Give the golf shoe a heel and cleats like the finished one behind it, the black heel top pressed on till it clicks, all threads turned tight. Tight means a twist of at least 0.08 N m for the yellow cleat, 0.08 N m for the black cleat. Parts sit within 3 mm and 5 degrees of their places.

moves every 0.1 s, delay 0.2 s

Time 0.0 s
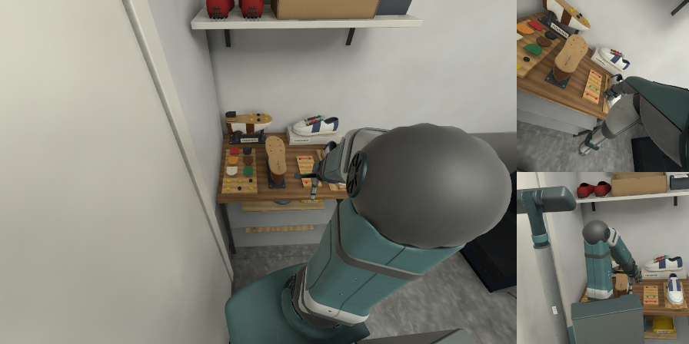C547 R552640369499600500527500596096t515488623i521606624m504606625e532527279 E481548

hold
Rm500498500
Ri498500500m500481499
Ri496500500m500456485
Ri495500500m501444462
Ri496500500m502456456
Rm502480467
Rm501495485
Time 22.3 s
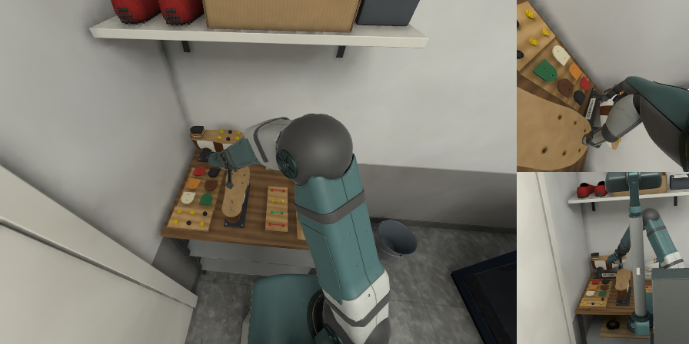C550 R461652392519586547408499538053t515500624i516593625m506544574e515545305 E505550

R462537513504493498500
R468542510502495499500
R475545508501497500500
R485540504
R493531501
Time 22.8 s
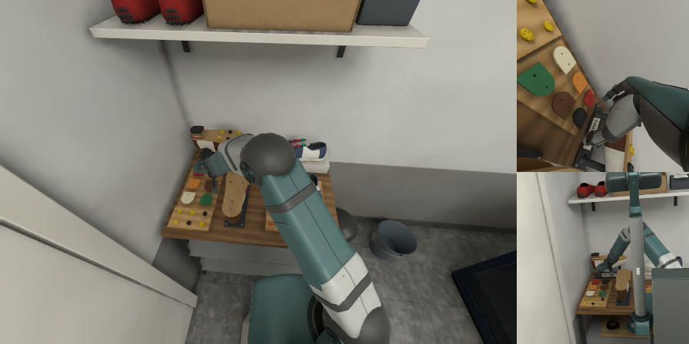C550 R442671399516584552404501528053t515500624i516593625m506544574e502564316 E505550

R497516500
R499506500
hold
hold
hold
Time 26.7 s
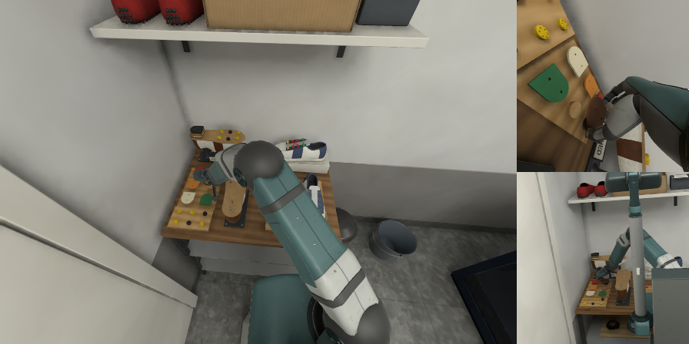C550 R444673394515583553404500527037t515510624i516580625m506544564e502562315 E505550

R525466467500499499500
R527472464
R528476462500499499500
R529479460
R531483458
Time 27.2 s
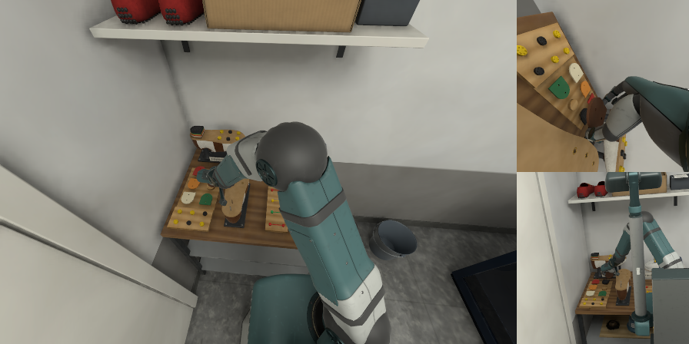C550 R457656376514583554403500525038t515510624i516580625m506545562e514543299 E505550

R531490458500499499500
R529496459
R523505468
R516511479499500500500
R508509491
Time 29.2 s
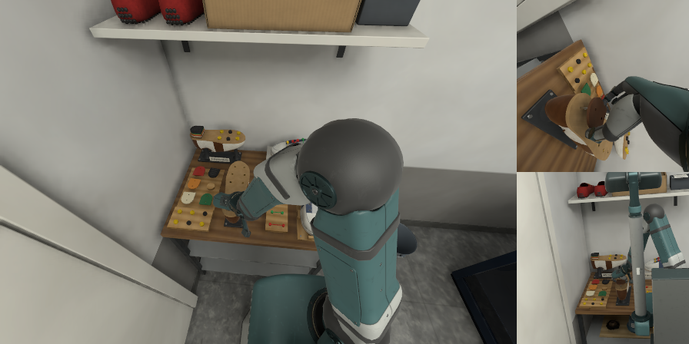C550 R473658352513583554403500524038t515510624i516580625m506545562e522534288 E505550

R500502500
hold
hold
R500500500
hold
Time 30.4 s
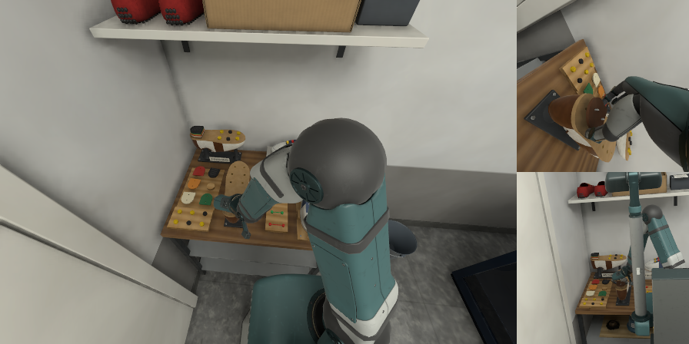C550 R473662352514583554403501524038t515510624i516580625m506545562e519536291 E505550

Rt500504500i500497500
Rt500499500i500501500
R500502500500500500500t500497500i501503500
Rt500495500i501505500
Rt500495500i501509500m500499505
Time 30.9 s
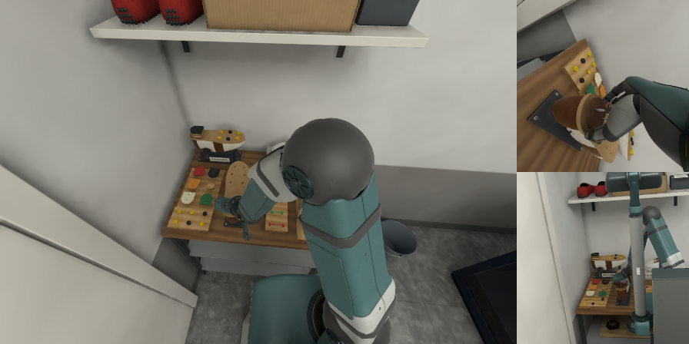C550 R473663352513583554403500524041t515507624i515581625m506545562e518537292 E505550

Rt500497500i501510500m500499506
Rt500501500i500506500
Ri499501500m500500506
Ri499498500m500500506
hold
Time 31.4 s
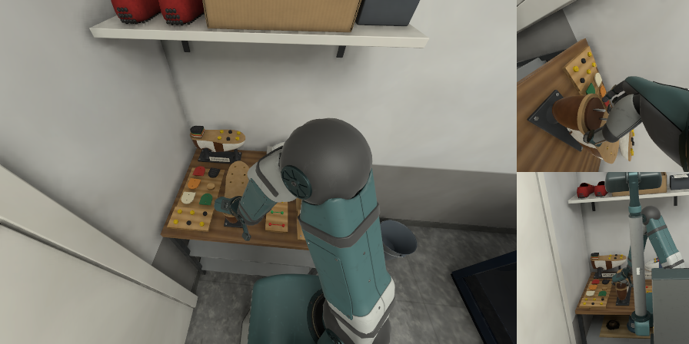C550 R473664352513583554403500524048t515504624i516590625m506544569e518537292 E505550

Rm500500503
Rt500502500
R500497500t500497500i500504500
R497486501t500496500
R492476504500499500500
R478479512499498500500
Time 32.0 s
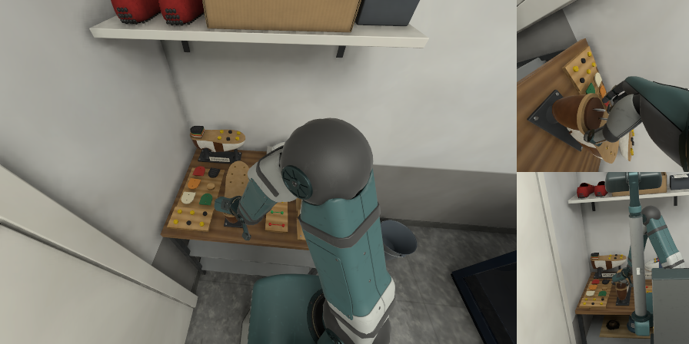C550 R473662352513583554403500524048t515504624i515590625m506544574e520536290 E505550

R463488520499498500500
R454500524498497501500
R452508523498498501500
R454514522498498501500
R454518522498498501500
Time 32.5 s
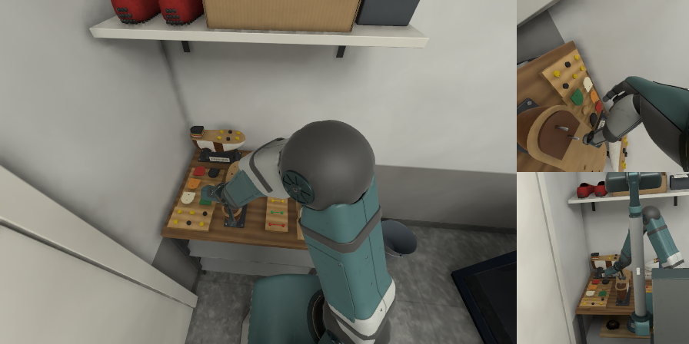C550 R457656361511584553402500520052t515501624i515592625m506544574e514540294 E505550

R455521521498499501500
R456523521498499501500
R458526520498499501500
R460530519
R463534518499499501500
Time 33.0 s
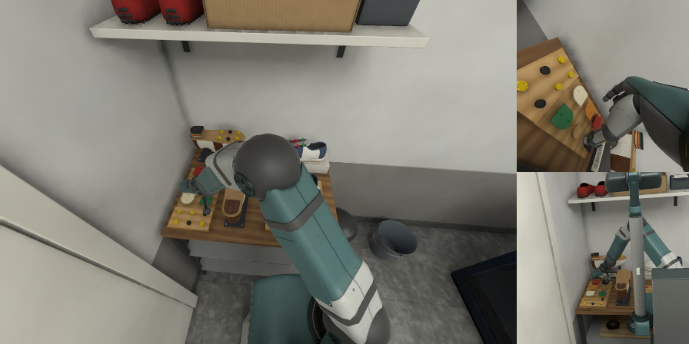C550 R433667374510586549402501518052t515501624i515592625m506544574e498556305 E505550

R467536515
R477532510
R487527504500500501500
R495516501
hold
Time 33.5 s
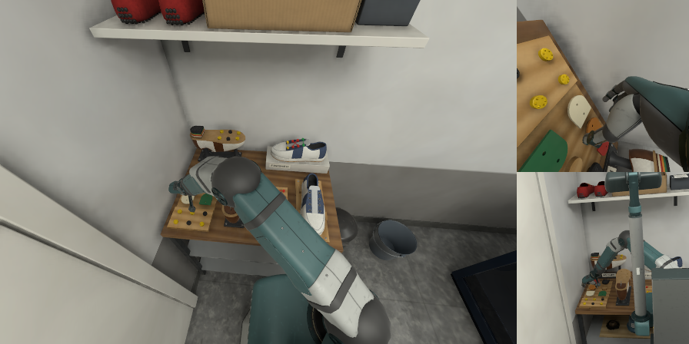C550 R417684382509588548401501517052t515501624i515592625m506544574e488576312 E505550

hold
hold
hold
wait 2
R500508500
R500515499
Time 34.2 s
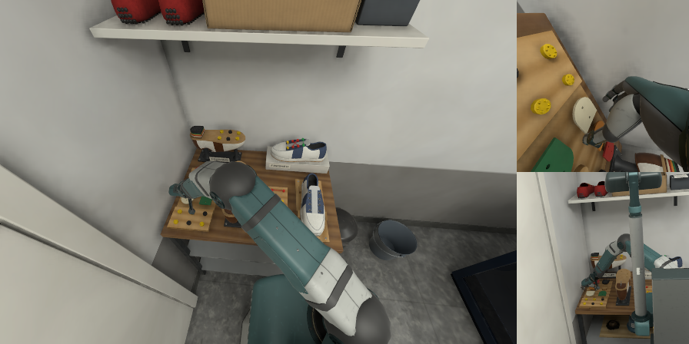C550 R416686382508588548401500517052t515501624i515592625m506544574e487577313 E505550

R500518499
R500515500
R501509500
R501503500
hold
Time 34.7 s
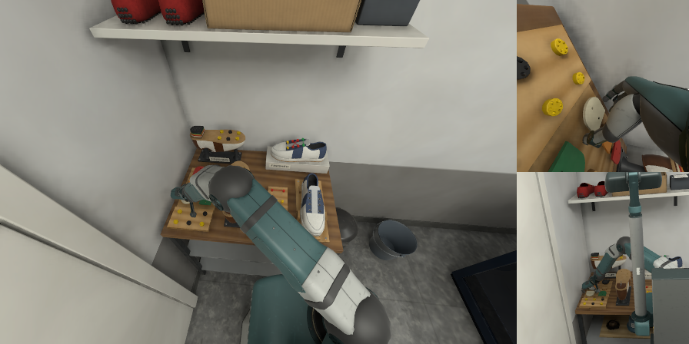C550 R416694382508588548401500517052t515501624i515592625m506544574e486582314 E505550

Rt500506500i500494500
Rt500512500i500488500
Rt500512500i500488500
Rt500511500i500494500
Rt500502500i500497500
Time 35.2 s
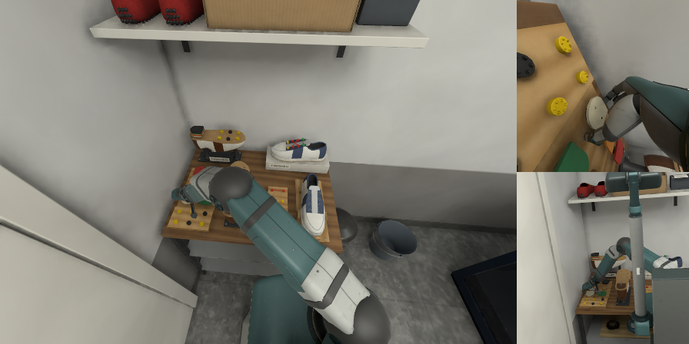C550 R416694382508588548401500517038t515510624i515583625m506544574e486582314 E505550

Rt501506500i501492500m500500497
Rt501511499i501486499
Rm500500497
Rt500514498i501486498m500500497
Rm500500497
Rm500500497
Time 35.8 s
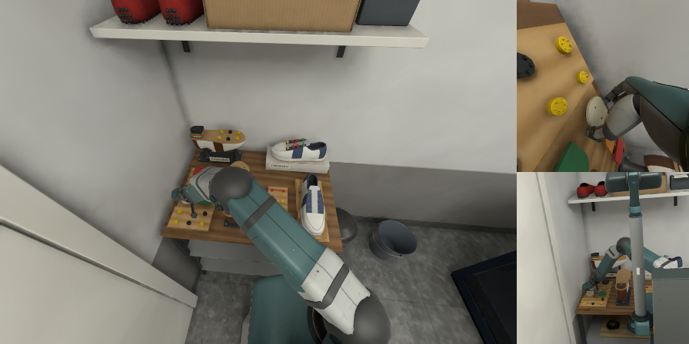C550 R416694382508588548401500517035t515512624i515581625m506544571e486582314 E505550

Rt501514499m500500497
hold
R500498499m500500497
R503487498
R508474496m500500497
R519466491501500499500
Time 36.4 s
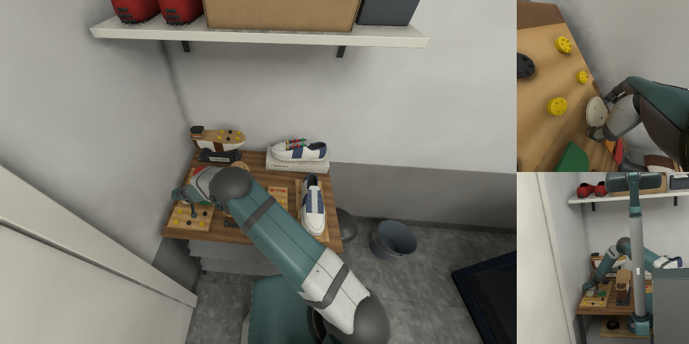C550 R416693381508588548401500517035t515512624i515580625m506544566e486580313 E505550

R530465485502499499500
R536466482503499498500m500501499
R539468481503499498500
R540470480503498498500
R541472480503498497500
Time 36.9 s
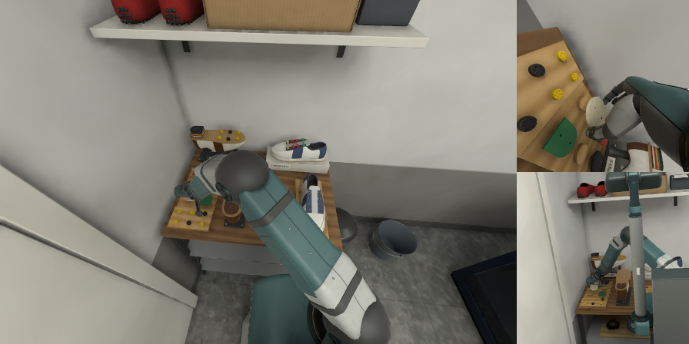C550 R429676375509586551401501516036t515512624i515580625m506544563e496559306 E505550

R542473480503499497500
R542474480503499498500
R543476479503499498500
R544477479503500497500
R545479480502501498500
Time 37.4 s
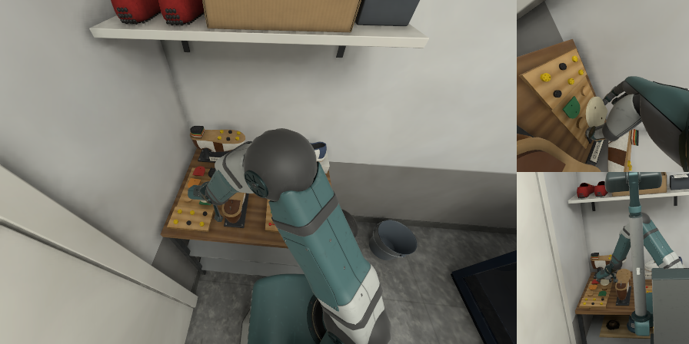C550 R451661363510582557401503513036t515512624i515580625m506545563e512541295 E505550

R543483480502502498500
R535493484
R525501489500502499500
R514504496
hold
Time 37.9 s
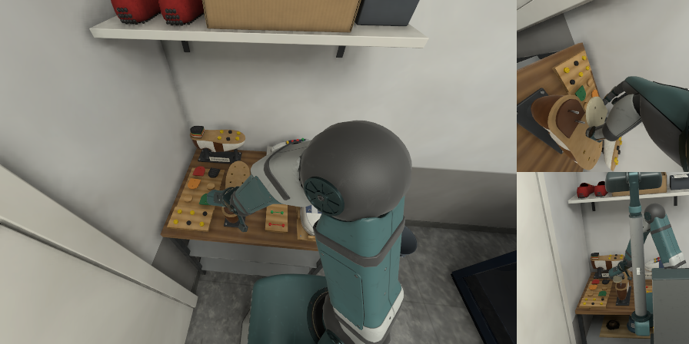C550 R471653353513579560401505515036t515512624i515580625m506545563e524533285 E505550

hold
hold
R500500500
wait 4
R500505500
R500510501499500499500
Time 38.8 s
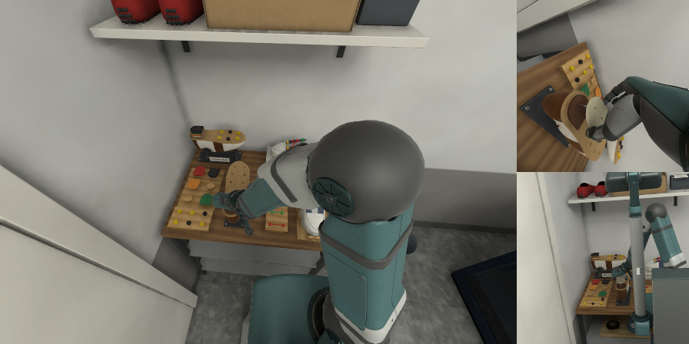C550 R473654352514579559401506516036t515512624i515580625m506545563e524533284 E505550

R500509501
R500504500
R500502499
R500502500
R500502500
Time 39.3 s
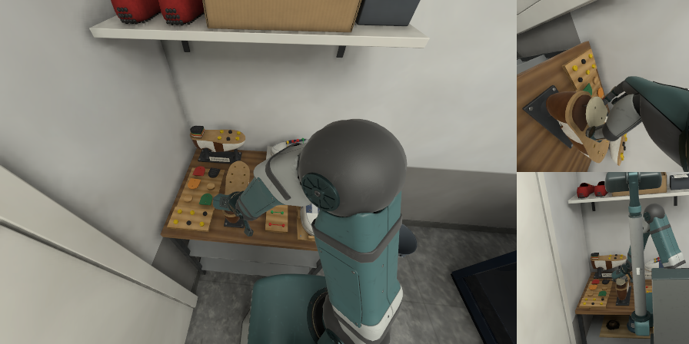C550 R473657352515580559401507516036t515512624i515580625m506545563e522534287 E505550

R500502500
R500502500
R500502500
R500502500
R500502500
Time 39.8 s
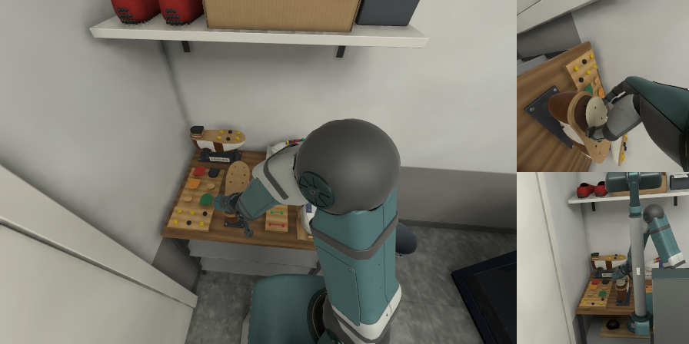C550 R473658352515580559401507516036t515512624i515580625m506545563e521535288 E505550

hold
hold
hold
hold
hold
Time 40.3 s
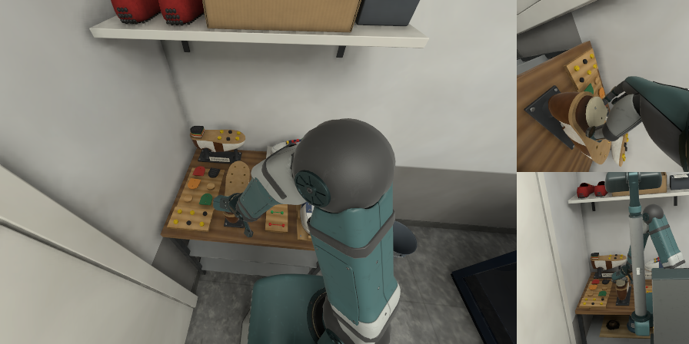C550 R473659352515580559401507516036t515512624i515580625m506545563e521535288 E505550

R500503500
R500507500
R500508500
R500507500t500511499i501490499
R500504499t500504500i500497500
Rt500499500i500501500
Rt500497500i500503500
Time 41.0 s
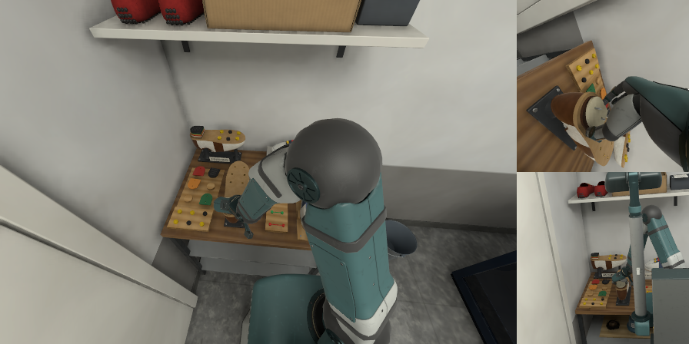C550 R473662352515580558401507516036t515512624i515580625m506545563e519537291 E505550

R500500500t500495500i500505500
Rt500494500i500507500m500499505
Rt500497500i500505500m500498507
Rm500499509
hold
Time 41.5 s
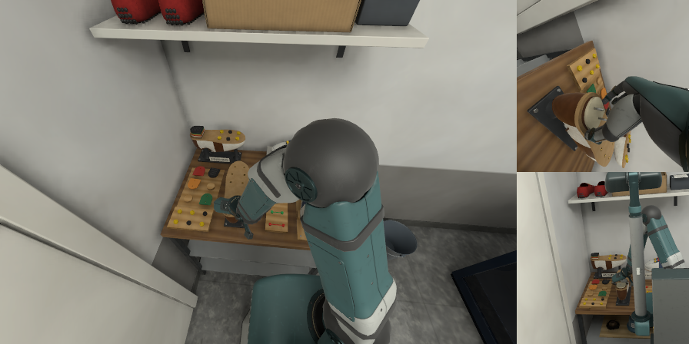C550 R473662352515580558401507516045t515506625i515587625m506544565e519537291 E505550

Rm500501504
Rm500500502
Rm500500502
hold
R500499501t500496500i500504500
R496490506
R491483513
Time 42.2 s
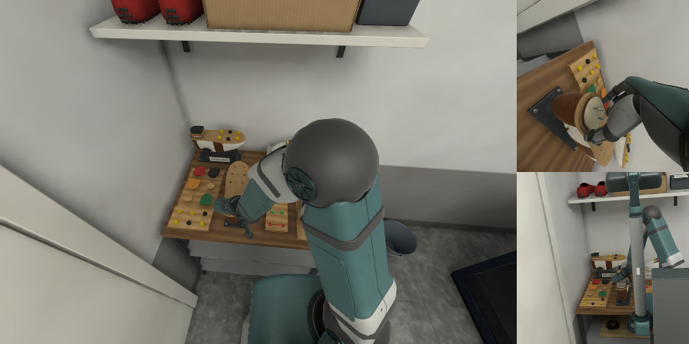C550 R473662352515580558401507516045t515505624i515588625m506543574e519537291 E505550

R481488525500501501500
R472499537499502501500
R467508544498503502500
R467511544498503502500
R468512542499503502500
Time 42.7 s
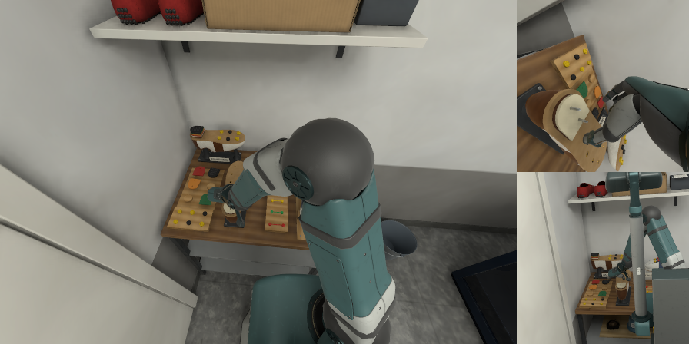C550 R464658365515581557402506518051t515502624i515592625m506543574e515541296 E505550

R467514542499503502500
R467516541498503502500
R467516541498503503500
R468517541499503503500
R468519541499503503500
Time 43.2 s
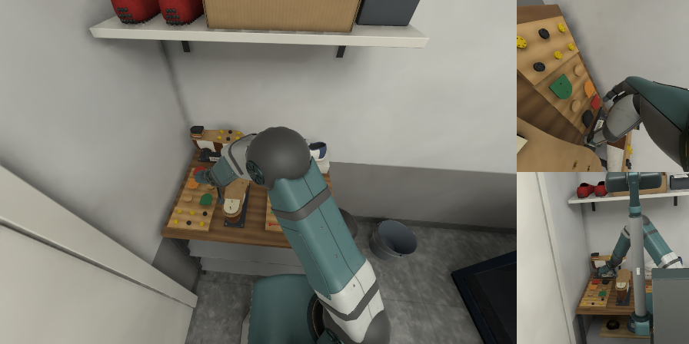C550 R447666388516583553403504524051t515502624i515592625m506543574e504557311 E505550

R468520541499502502500
R469521540499502502500
R469523539499502502500
R471525536
R478525527
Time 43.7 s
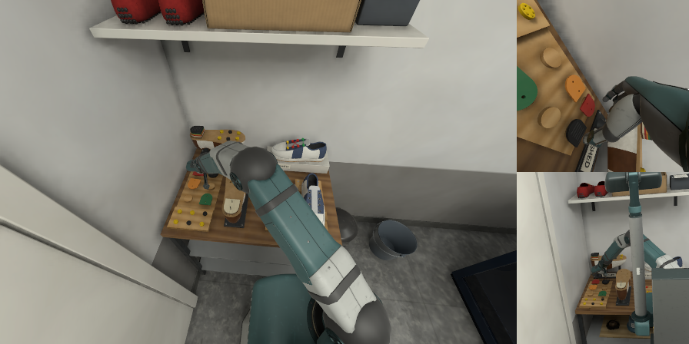C550 R430676410516586549404501529051t515502624i515592625m506543574e495583323 E505550

R486521517501500501500
R493512508
hold
hold
hold
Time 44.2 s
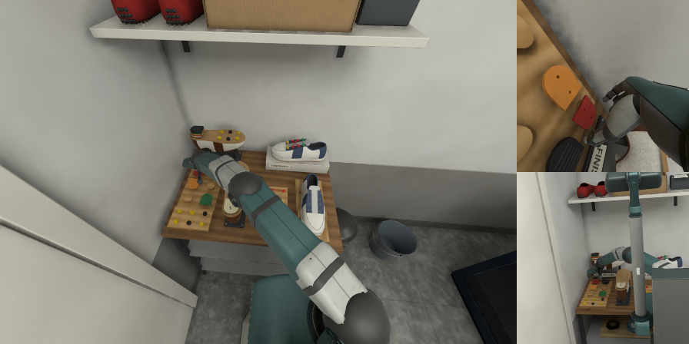C550 R422686421516586549404501530051t515502624i515592625m506543574e492603326 E505550

R500500500
hold
hold
R500508500
R500516500
R500519500
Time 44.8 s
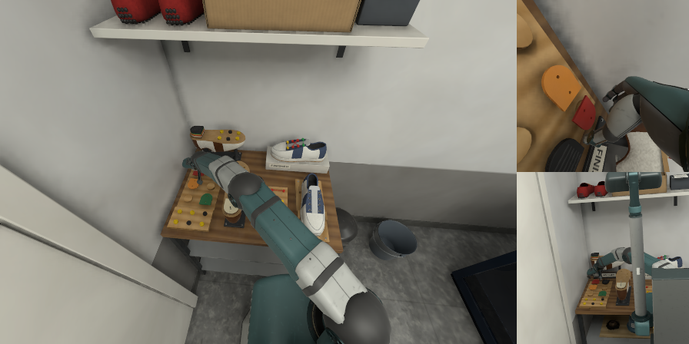C550 R422687421515586549404500529051t515502624i515592625m506543574e492604327 E505550

R500516500
R500509499
hold
hold
Rt500505500i500494500
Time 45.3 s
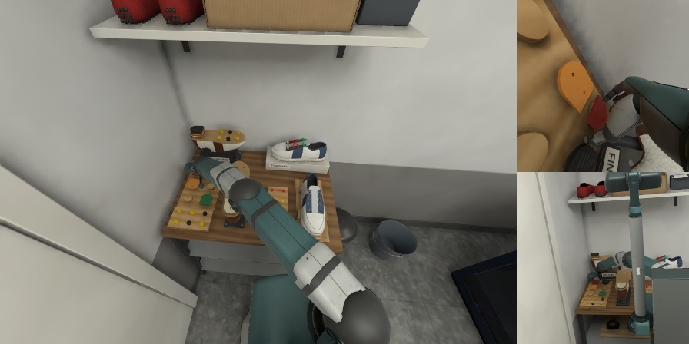C550 R422694421515586549404500529051t515502624i515592625m506543574e492609327 E505550

Rt500511500i500488500
Rt500511500i500488500
R501500500t501511500i501490500
Rt500498500i500499500
Rt501502500i501495500m500500499
R500500500t500507499i501490499m500500497
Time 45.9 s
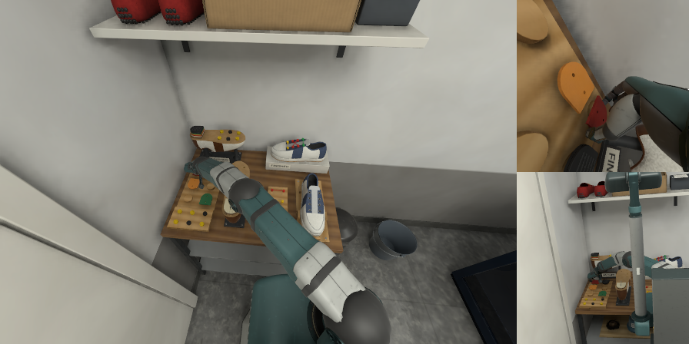C550 R422694421515586549404500529036t515511625i515581625m506543574e492609327 E505550

Rt501514499i501487499
Rm500500497
Rt501515498i501486498m500500497
Rm500500497
Rm500500497
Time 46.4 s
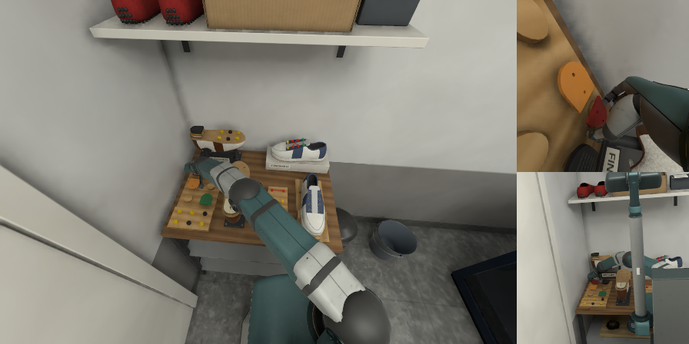C550 R422694421515586549404500529035t515512624i515579625m506544571e492609327 E505550

Rt500514499m500500497
R501498499
R503487496m500500497
R506474492499501501500
R514467483496504501500m500500497
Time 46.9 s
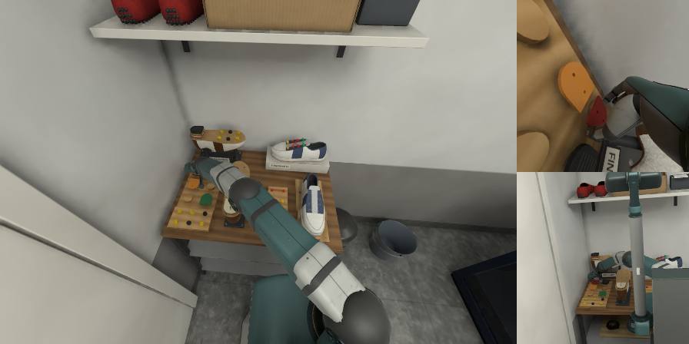C550 R423692420515586549404500529035t515512624i515579625m506544566e492605327 E505550

R521467476491507502500
R522471475484514503500
R520476479478520504500m500501499
R518481482476524504500
R516483484476525503500
